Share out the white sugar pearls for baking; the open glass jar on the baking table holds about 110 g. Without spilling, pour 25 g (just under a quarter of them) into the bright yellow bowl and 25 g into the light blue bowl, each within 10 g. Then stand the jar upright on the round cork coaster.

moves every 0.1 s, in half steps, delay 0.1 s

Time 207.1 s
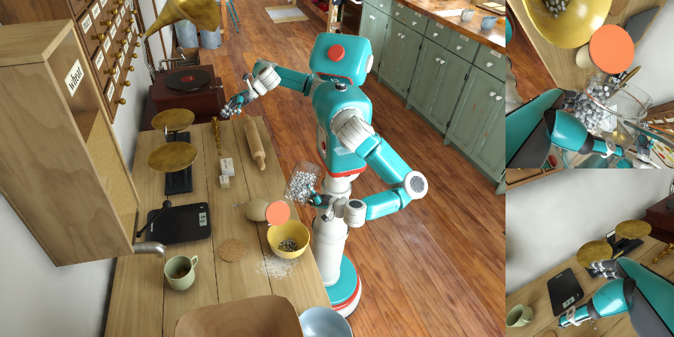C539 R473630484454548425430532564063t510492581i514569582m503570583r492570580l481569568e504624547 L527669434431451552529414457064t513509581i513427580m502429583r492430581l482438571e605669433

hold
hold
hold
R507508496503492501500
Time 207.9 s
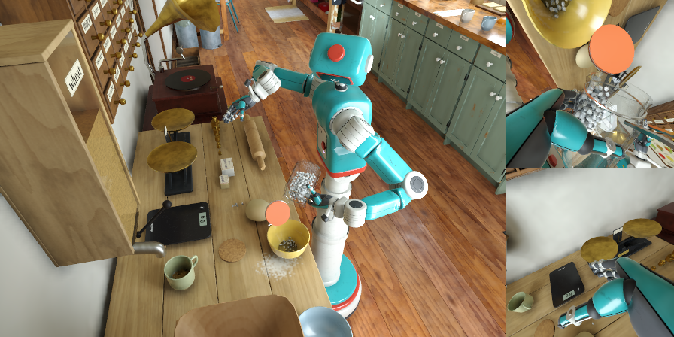C539 R476634481465551422422530555063t510492581i514569582m503570583r492570580l481569568e504626548 L527669434431451552529414457064t513509581i513427580m502429583r492430581l482438571e605669433

R521542474509464499500
R521542474509464499500
R523542473509464499500
R523542473509464499500
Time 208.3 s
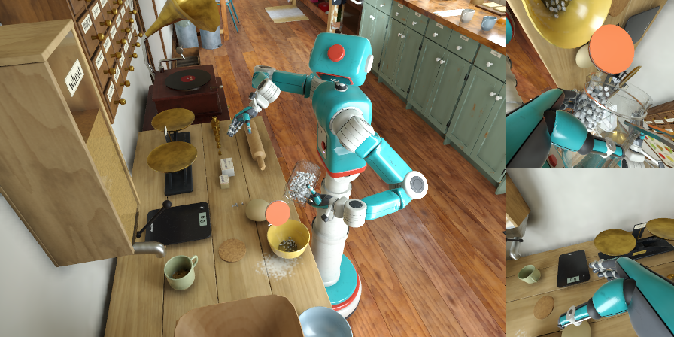C539 R480644475486557419411528535063t510492581i514569582m503570583r492570580l481569568e503630548 L527669434431451552529414457064t513509581i513427580m502429583r492430581l482438571e605669433

R522542471511462498500
R520542473511464498500
R522542471509464499500
R523542473509464499500
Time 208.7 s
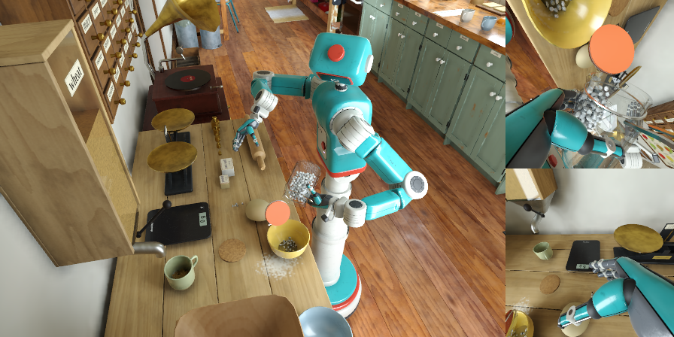C539 R485653469508563423405527513063t510492581i514569582m503570583r492570580l481569568e502634546 L527669434430451552529414457064t513509581i513427580m502429583r492430581l482438571e605669433

R523542473510464501500
R522542471510464501500
R522542471511464498500
R522542471511464498500
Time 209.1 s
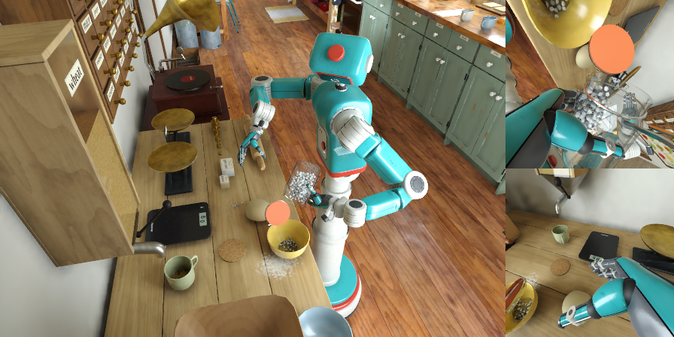C539 R490662462527568432404527489063t510492581i514569582m503570583r492570580l481569568e501638542 L527669434430451552529414457064t513509581i513427580m502429583r492430581l482438571e605669433

R522542471509464499500
R522542471509464499500
R523542473511464498500
R524542470511464498500
